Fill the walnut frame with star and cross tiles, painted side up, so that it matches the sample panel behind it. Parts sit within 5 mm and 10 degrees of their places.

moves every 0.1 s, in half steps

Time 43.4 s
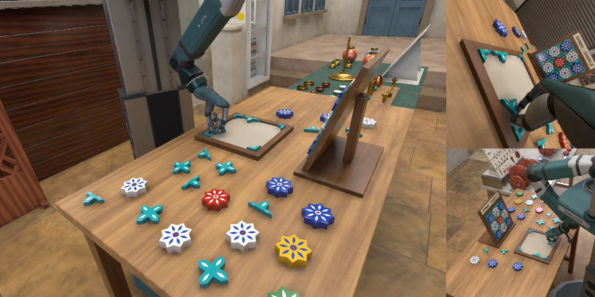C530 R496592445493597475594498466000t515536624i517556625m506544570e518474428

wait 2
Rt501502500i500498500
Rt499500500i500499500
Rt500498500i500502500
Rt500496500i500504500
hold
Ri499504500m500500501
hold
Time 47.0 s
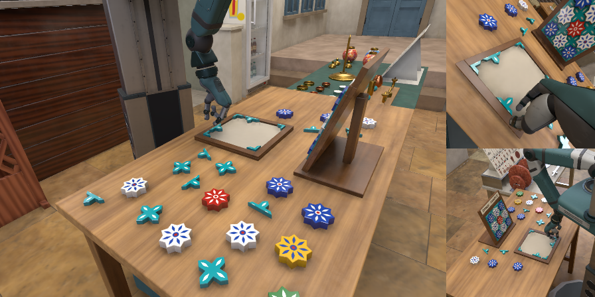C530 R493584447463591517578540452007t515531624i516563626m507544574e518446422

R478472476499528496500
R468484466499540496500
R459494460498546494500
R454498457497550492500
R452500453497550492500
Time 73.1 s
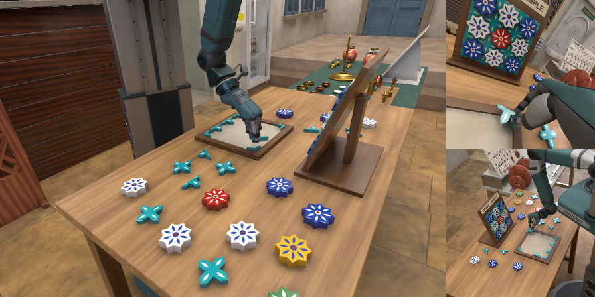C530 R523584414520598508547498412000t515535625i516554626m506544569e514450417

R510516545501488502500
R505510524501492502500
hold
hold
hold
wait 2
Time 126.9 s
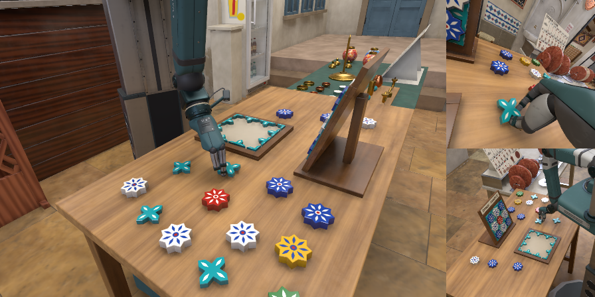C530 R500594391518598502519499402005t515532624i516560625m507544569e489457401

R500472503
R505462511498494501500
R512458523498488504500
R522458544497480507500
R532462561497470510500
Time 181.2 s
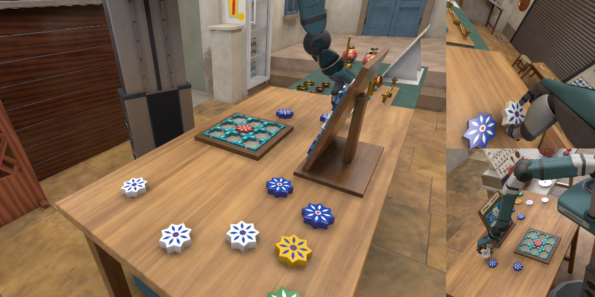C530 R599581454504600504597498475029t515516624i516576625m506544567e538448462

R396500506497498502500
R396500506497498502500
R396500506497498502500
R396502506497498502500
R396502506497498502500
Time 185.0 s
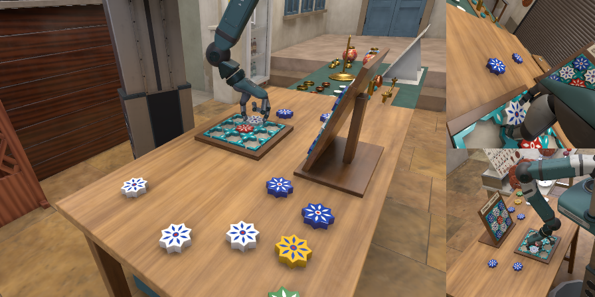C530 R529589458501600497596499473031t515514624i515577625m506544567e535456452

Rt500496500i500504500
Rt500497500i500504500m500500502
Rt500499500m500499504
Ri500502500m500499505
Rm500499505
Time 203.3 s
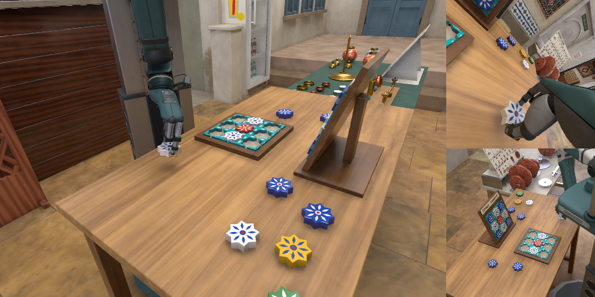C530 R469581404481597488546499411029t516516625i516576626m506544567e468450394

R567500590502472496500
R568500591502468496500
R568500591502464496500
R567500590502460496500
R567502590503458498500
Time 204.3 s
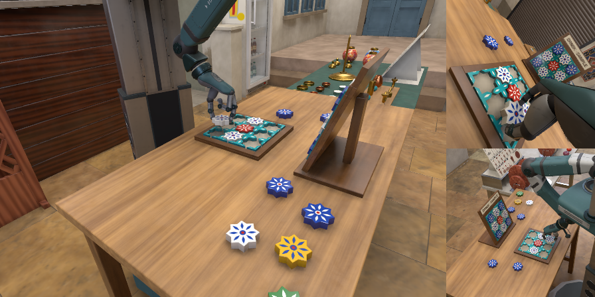C530 R502582450496599485594499466029t516516625i516576626m506544567e524463431

R536514546503474498500
R523510528502486499500
R509504513502494499500
hold
R501500502
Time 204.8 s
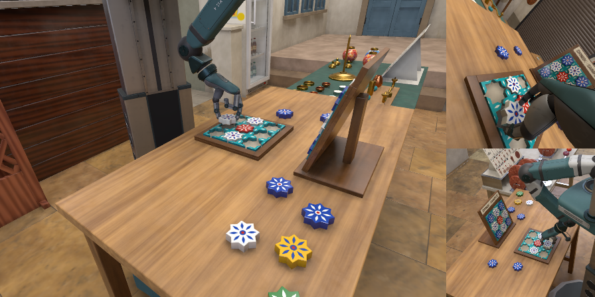C530 R506584455498599485597498475029t516516625i516576626m506544567e529464442

hold
hold
hold
Rt501505500i499494499m500500499
hold
hold
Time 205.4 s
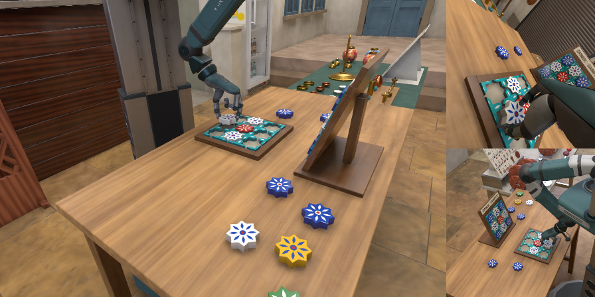C530 R506584455498599485597498475029t516515625i514575626m507544566e529464442

R499506498
R500512497
R500514497
R500512500
R500510500
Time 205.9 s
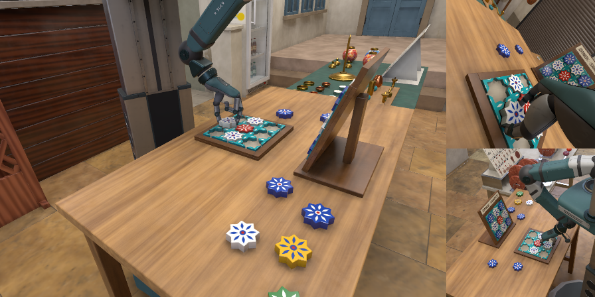C530 R506587455498599485597498475029t516515625i514575626m507544566e529466442

R500508500
R499506498
R497504500
R498502501
Rt499506499i501495499
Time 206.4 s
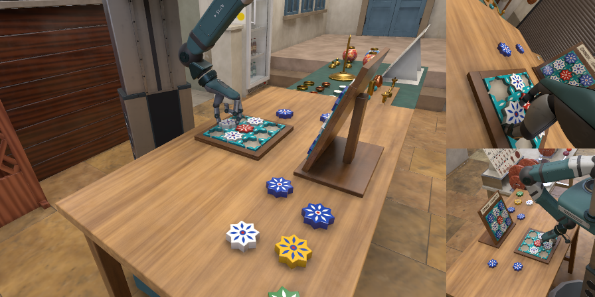C530 R506589455498599485597498475029t516515625i514575626m507544566e529468442

hold
hold
hold
Rt500504500i501496500
Rt500501500i500499500
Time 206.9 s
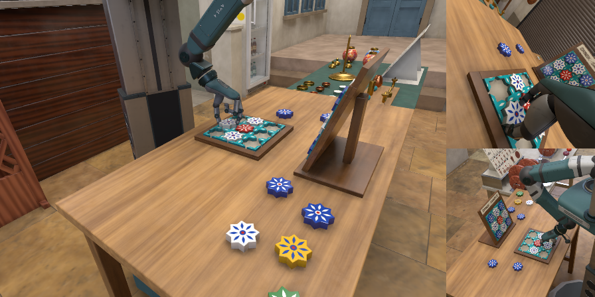C530 R506589455498599485597498475029t515515625i515576625m507544566e529468442

Rt500499500i500501500
Rt500497500i499503500
Rt500495500i500505500
Rt500496500i500505500m500500501
Rt500498500m500500504
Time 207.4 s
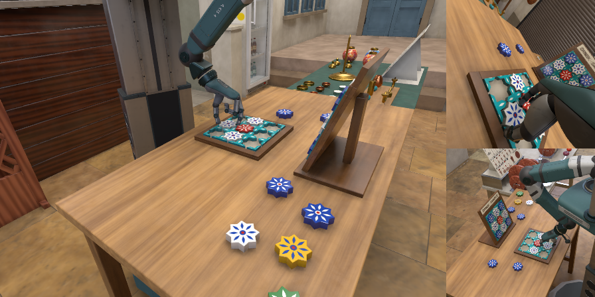C530 R506589455498599485597498475037t515511625i515581625m507544567e529468442

Rm500500506
Rm500500506
R500498500
R500492500m500500502
R500482500m500500501
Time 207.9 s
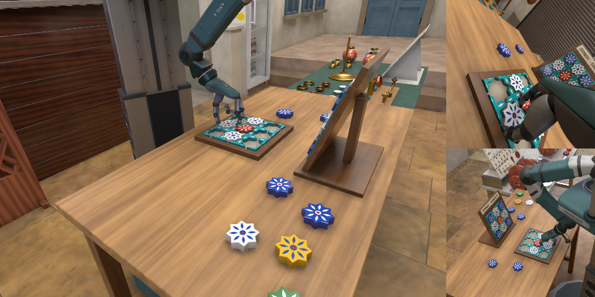C530 R506588455498599485597498475037t515511625i515582625m506544573e529467442

R499474496500502500500m500500501
R501466484500508500500
R501464470500514500500
R500474446502524499500
R501488423503532500500
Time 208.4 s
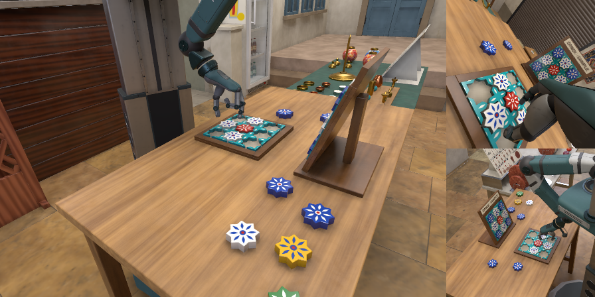C530 R506580446496599487592498462037t515511625i515582625m506544574e526458434

R501496406503536500500
R501498396502538499500
R499498390502536499500
R501498388502534499500
R499500390502530499500
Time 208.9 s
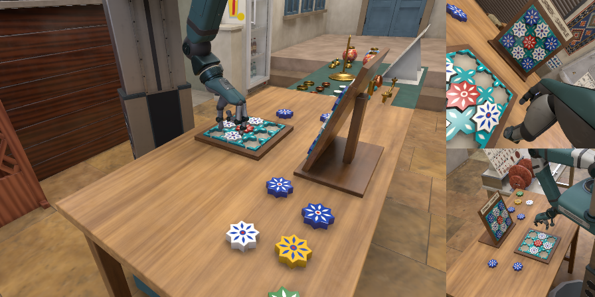C530 R507580419494599491575499434037t515511625i515582625m506544574e511447414

R499500390500528497500
R499498390500526497500
R499498390502524499500
R498498391502520499500
R498498391500520497500
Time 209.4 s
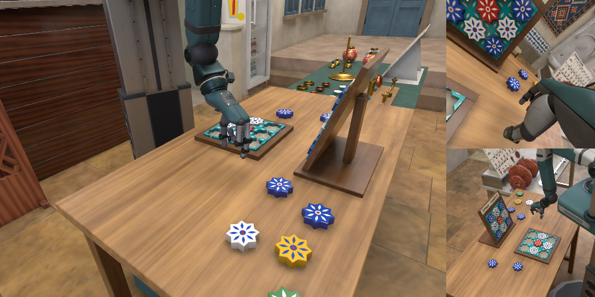C530 R508580390494600494559498419037t515511625i515582625m506544574e497440405

R498500391500518497500
R499500390502516499500
R499498390502516499500
R498498391500514497500
R499498392500514497500
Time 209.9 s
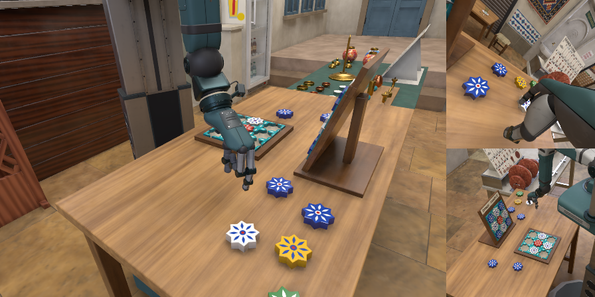C530 R508580361496600496546499411037t515511625i515582625m506544574e488440400

R498498395500512497500
R499498402500512497500
R500498414500510497500
R499500437499506498500
R500498458499504498500
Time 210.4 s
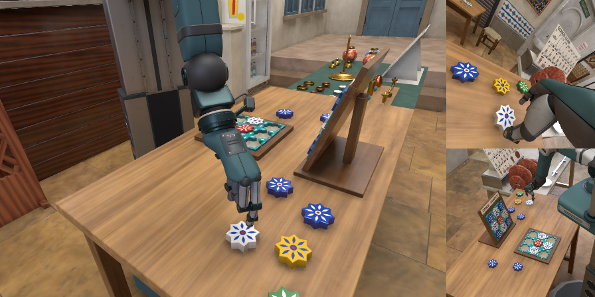C530 R509580339498600498539499408037t515511625i515582625m506544574e483446398

R498498480
hold
hold
R500500500
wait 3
R501516502
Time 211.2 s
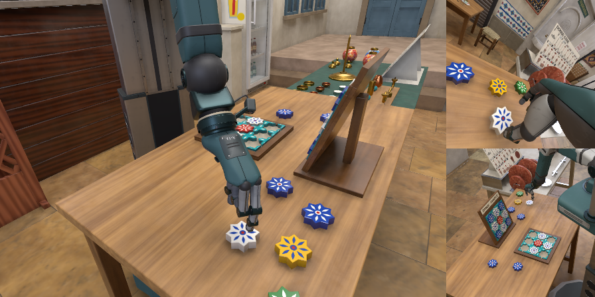C530 R508579337498600498538499407037t515511625i515582625m506544574e483447398

R504532502
R506542501
R504542502
R501536502
R500528500
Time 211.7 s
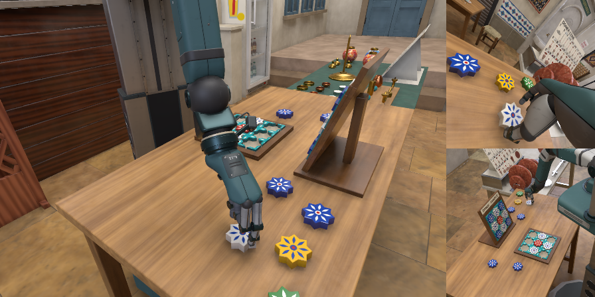C530 R509588338498600498538499408037t515511625i515582625m506544574e483457398

R500520500
R500512500
hold
hold
hold
Rt500504500i501495500
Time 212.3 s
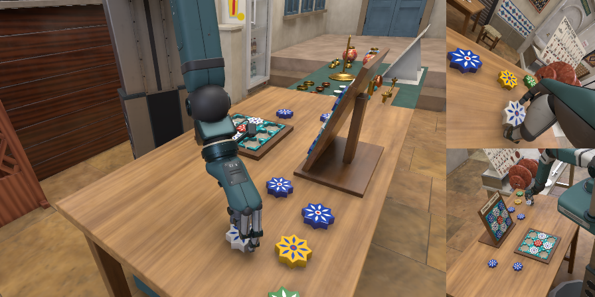C530 R509592338498600498538499408037t515511625i515582625m506544574e483460399

hold
Ri500495500
Rt500504500i500495500
Rt500504500i500495500
Rt500499500i500499500
Rt500503499i500496499m500500499
Rt500505499i500495499m500500497
R501500502496488508500t500507499i500494499
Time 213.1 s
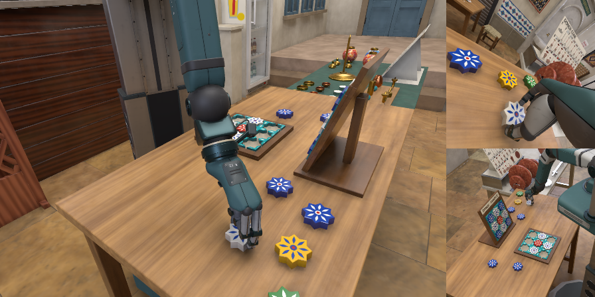C530 R509592338498600498538499408030t515515624i515575625m506544573e483460399

R504500502488468521500m500500497
R505500504482454530500m500500497
R505502506479452532500i501495500m500500497
R505494506482462523500m500500497
R502480503491482511500
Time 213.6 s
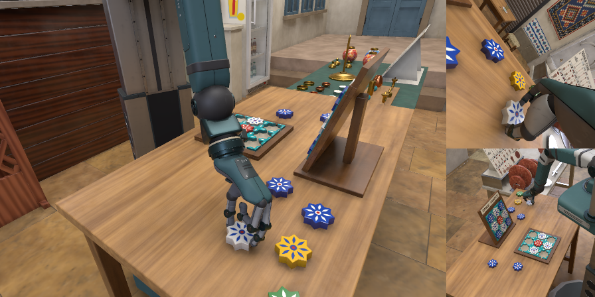C530 R510592338480596479568498426029t515516624i515576625m507544568e485460399

R502466506
R504460519500498500500
R508460539502498499500
R513466559502496499500
R517478579502494499500
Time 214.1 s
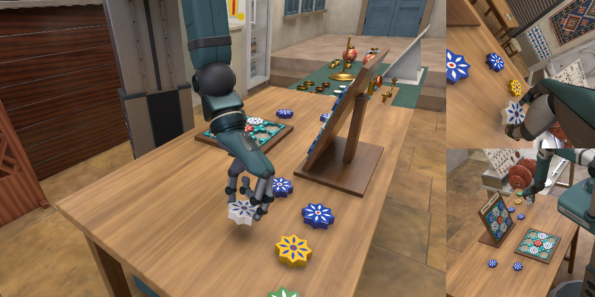C530 R511582346480595477571498429029t515516624i515576626m507544567e488447400

R519490592503492498500
R523498597503490498500
R524502598503490498500
R523502600503488498500
R523500600503488498500
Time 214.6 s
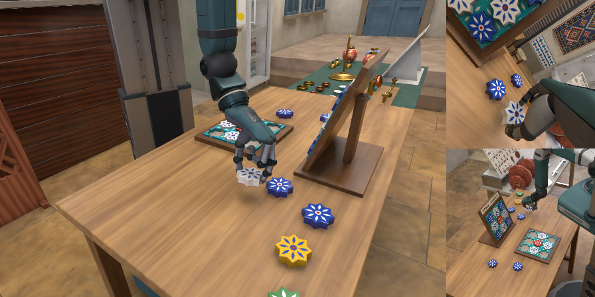C530 R517581369484596478576498435029t515516624i515576626m507544567e497442405

R523500600503486498500
R525500600503486498500
R525500600504484499500
R524500601504482499500
R524500601503482498500
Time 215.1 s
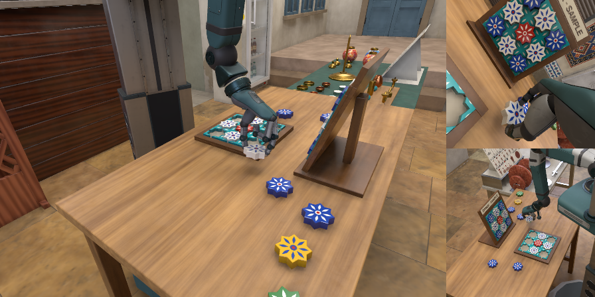C530 R523581398488597478585498448029t515516624i515576626m507544567e509442413

R524500601503480498500
R525502603504480499500
R525502603504478499500
R523504597503478498500
R522508588503478498500
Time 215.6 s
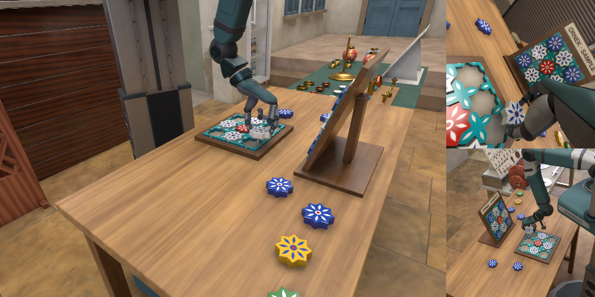C530 R528581421493598479593498463029t515516624i515576626m507544567e522445427

R517514572503482498500
R513516552503488500500
R509510530502492499500
R505504514
hold
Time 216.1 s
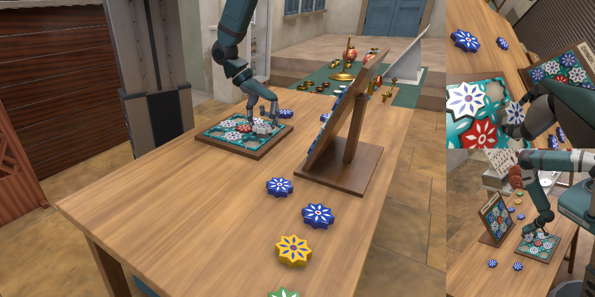C530 R532584435497598480597498475029t515516624i515576626m507544567e528449436

hold
hold
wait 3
R500506500
R500512500503502500500
R500514500
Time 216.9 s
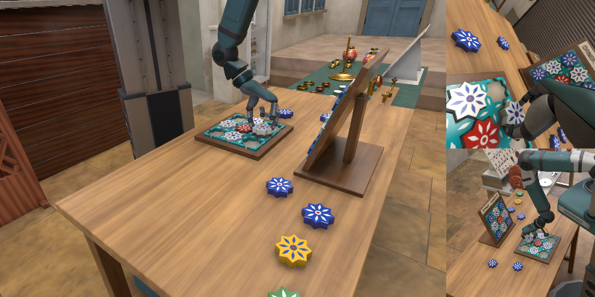C530 R532585436497598480597498475029t515516624i515576626m507544567e528450436

R502512499
R500510500
R500508500
R500506500
R500504500
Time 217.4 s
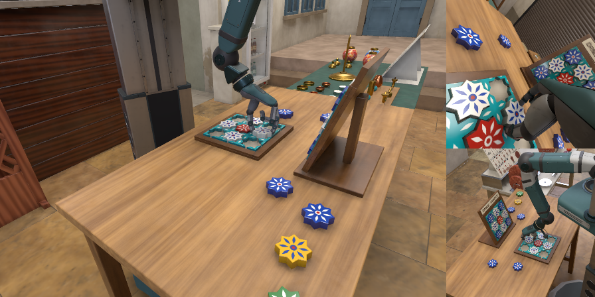C530 R532588436496598481596498474029t515516624i515576626m507544567e528452436

hold
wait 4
Rt500503500i500497500
Rt500499500i500499500
Rt500498500i500502500
Rt500496500i500504500
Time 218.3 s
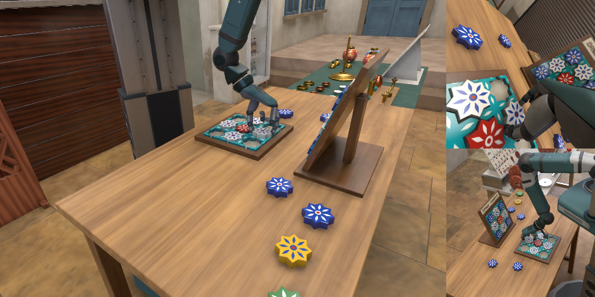C530 R532589436497598481597498474031t515514624i515577626m507544567e528453436

Rt500495500i500505500
Rt500497500i500505500m500500502
Rt500499500m500500504
Rm500500505
R500498500m500500505
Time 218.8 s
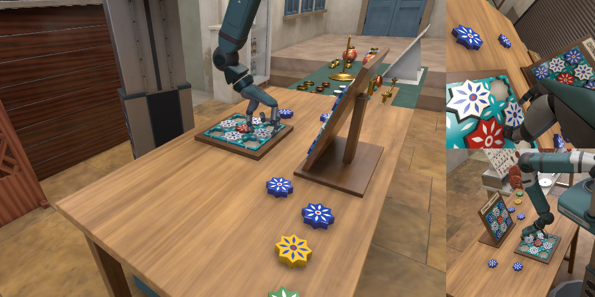C530 R532589436497598481597498474037t515511624i515582626m507544571e528452436

R500494500
R500488500
R499480498
R502470506500498500500
R509462516500494500500
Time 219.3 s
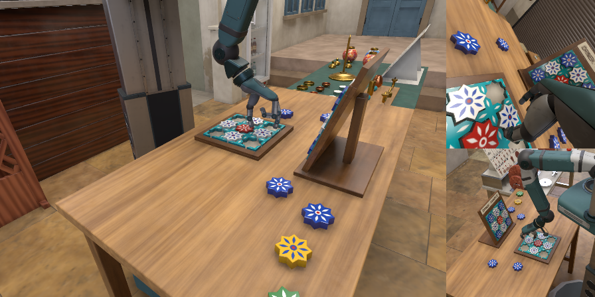C530 R533583437497598481597498475037t515511624i515582626m507544574e528448437

R518468532500488500500
R528482549500482500500
R537492565500478500500
R542498576500474500500
R546500580500472500500
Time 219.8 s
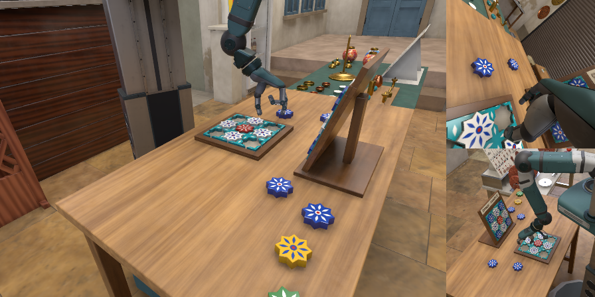C530 R541580452500598481600498494037t515511624i515582626m507544574e534443450

R548500584500472500500
R549500585502472499500
R548500587502474499500
R544500582500476500500
R541498574500478500500
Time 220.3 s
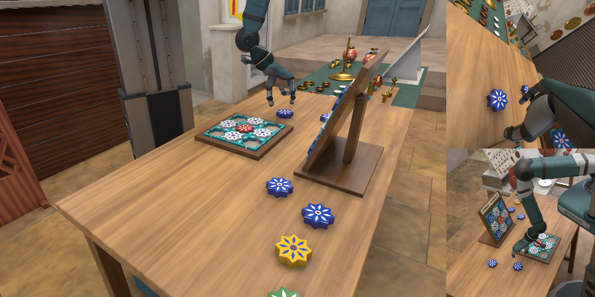C530 R554580472505598481598498518037t515511624i515582626m507544574e538441471

R533498560500484500500
R522498544502490499500
R512500526502494499500
R505500514
R501500504
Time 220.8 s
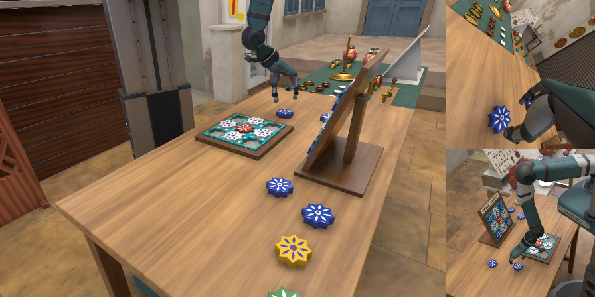C530 R558580480507598482597498525037t515511624i515582626m507544574e539440479

hold
hold
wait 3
R500516500
R500532500
R498540501
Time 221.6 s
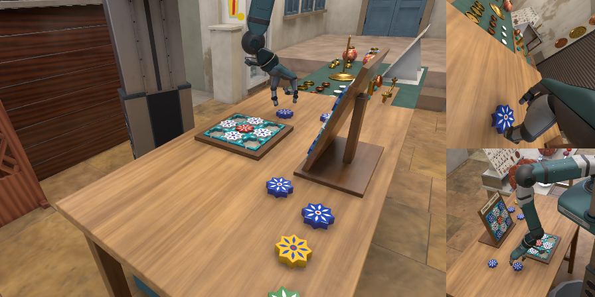C530 R558583481507598482597498525037t515511624i515582626m507544574e539444479

R498540501
R499536498
R499530498
R500520500
R500510500
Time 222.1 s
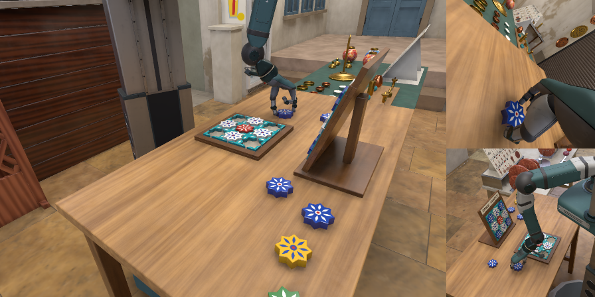C530 R558592481507598482597498525037t515511624i515582626m507544574e539452479

hold
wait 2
Rt500505500i500496500
hold
Ri500496500
Rt500504500i500495500
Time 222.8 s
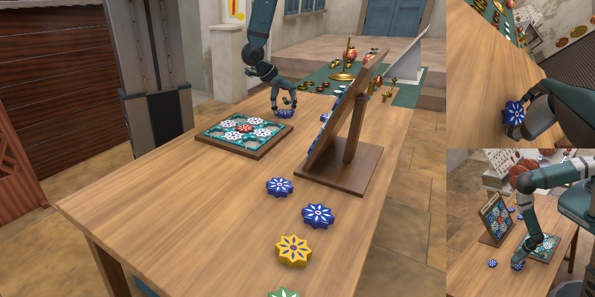C530 R558592480507598482597498525031t515515624i515579626m507544574e539453479

Rt500504500i500494500
Rt500499500i500499500
Rt500503499i500496499
Rt500505499i500495499m500500497
R500500500503504500500t500507499i500494499
R500500500507510503500t500506500m500500497
R500500497515520504500m500500497
R501500494524534502500m500500497
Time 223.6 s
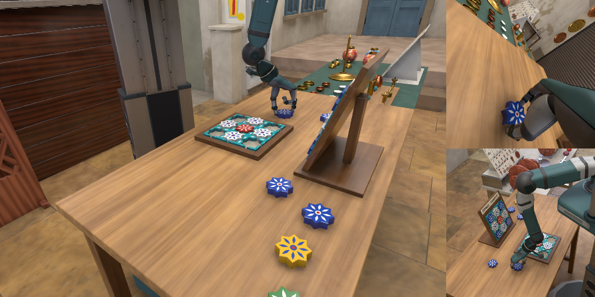C530 R558592481504599487598498518029t515516624i514576625m507544570e539452478

R501500494528542502500m500500497
R501500494530542501500
R499500496526538498500
R499500496519528499500
R498494497512516499500
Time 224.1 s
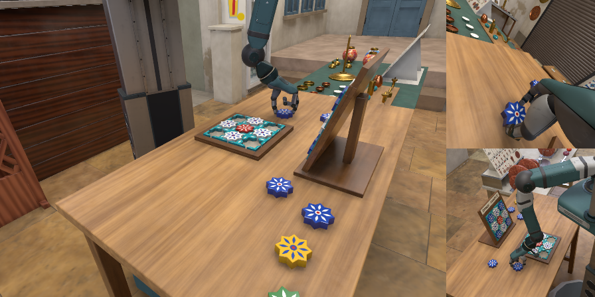C530 R558592480503599511599499483029t514516624i514576625m507544567e539453476

R499480498
R493466497
R483458493499500498500
R462460488497500500500
R444468484496500501500
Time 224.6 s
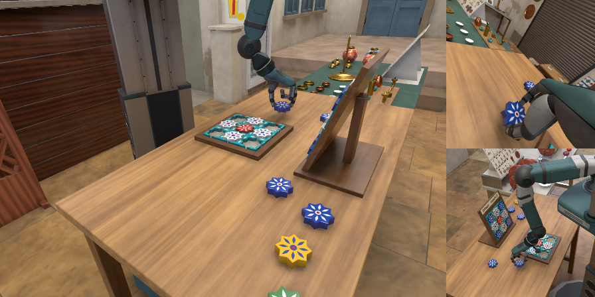C530 R554584479504599511598498480029t515516624i514576625m507544567e539446474

R426478479494500502500
R414490476494500502500
R406498472494502502500
R403502471494504502500
R410504474494504502500
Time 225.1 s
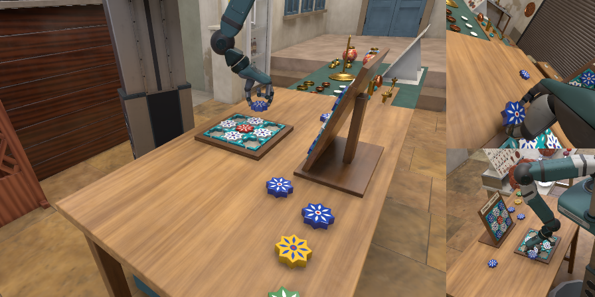C530 R531581472503600506598498479029t515516624i514576625m507544567e538449466

R418510475494504502500
R434514481494506502500
R452516485
R471512491498502501500
R489506495498502501500
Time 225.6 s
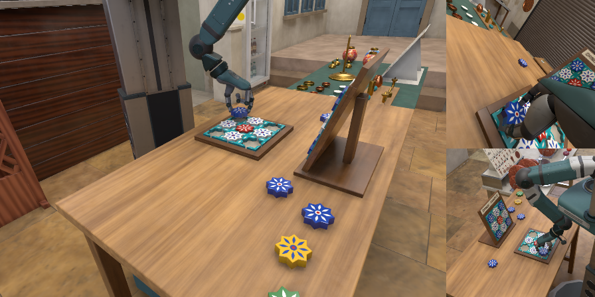C530 R516584468502600501597498475029t515516624i514576625m507544567e536460459

hold
hold
hold
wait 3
R500506500
R500512500502502499500
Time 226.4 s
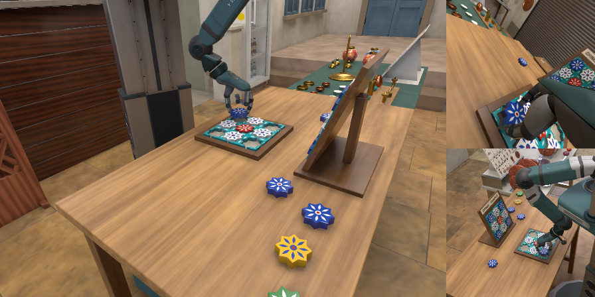C530 R516585467502600501597499475029t515516624i514576625m507544567e536460458

R500514500
R497512500
R497510500
R500508500
R500506500
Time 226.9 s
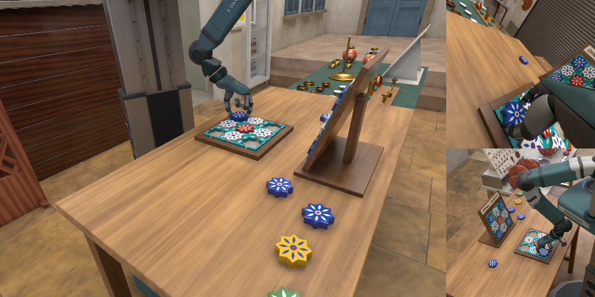C530 R516588467502600502596498474029t515516624i514576625m507544567e535464458

R500504500
hold
hold
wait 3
R500500500t500503500i501497500m500500499
Rt500501500i500499500m500501500
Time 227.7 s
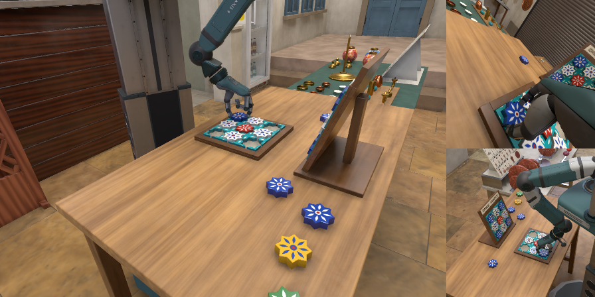C530 R516589468502600502597498474029t515516625i515576625m507544567e535464459

Rt500498500i500502500m500500501
Rt500496500i500504500m500500501
Rt500495500i500505500
Rm500500501
Rt500498500m500500504
